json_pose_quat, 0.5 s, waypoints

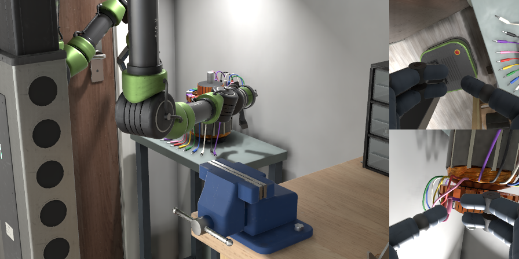R 534 66 152, 45 84 -30, -89 40 -21, 14, tips 0 -16 129, 12 15 131, -12 15 130. L 333 272 209, -18 8 -98, 86 -47 -19, 13, tips 0 16 130, 12 -14 131, -12 -14 131. Base. Camera -619 -1353 672, 55 77 -32, 81 -59 -1
{"right": {"position": [0.534, 0.066, 0.152], "rotation": [0.538, -0.490, 0.642, 0.243], "gripper": 0.014, "thumb": [0.000, -0.016, 0.129], "index": [0.012, 0.015, 0.131], "middle": [-0.012, 0.015, 0.130]}, "left": {"position": [0.333, 0.272, 0.209], "rotation": [0.080, -0.855, -0.510, 0.055], "gripper": 0.013, "thumb": [0.000, 0.016, 0.130], "index": [0.012, -0.014, 0.131], "middle": [-0.012, -0.014, 0.131]}, "base": [0.000, 0.000, 0.000]}

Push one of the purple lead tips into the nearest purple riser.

{"right": {"position": [0.505, 0.055, 0.111], "rotation": [0.321, -0.529, 0.784, 0.048], "thumb": [0.000, -0.016, 0.130], "middle": [-0.012, 0.015, 0.131]}, "left": {"position": [0.334, 0.272, 0.209], "index": [0.012, -0.015, 0.131], "middle": [-0.012, -0.015, 0.131]}}
